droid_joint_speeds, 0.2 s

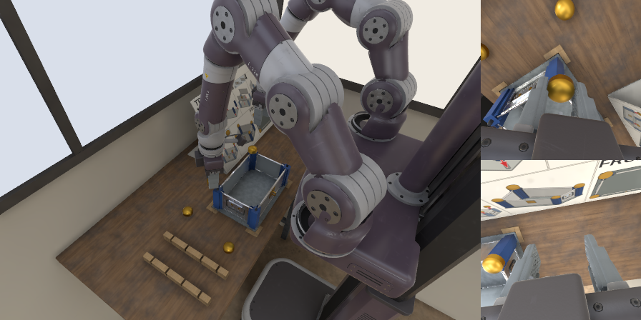R joints 10 27 35 93 0 25 -11, 430 -255 152, 0 0 -100, 2 -100 0, 58. L joints -15 44 4 118 0 13 62, 403 97 136, 1 0 -100, 73 -69 1, 33. Torso joints 838. Base. Camera 66 523 756, 35 -62 -70, -84 -54 5

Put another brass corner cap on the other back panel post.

[0.00, 0.00, 0.00, 0.00, 0.00, 0.00, 0.00, 0.39, -0.02, -0.02, 0.00, 0.02, -0.09, 0.01, 0.05, 0.76, 0.000, 0.000, 0.000, 0.00]
